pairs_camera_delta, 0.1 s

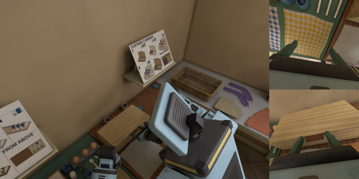R 7 307 1246, -66 -2 75, 66 -49 57, 76. L -132 473 975, 0 76 65, 67 -48 57, 110. Base. Camera 1141, 0 -76 -65

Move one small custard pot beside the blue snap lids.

R: position x=+5 y=-3 z=-3 | base forward=+0 left=+0 turn_left=+0.0
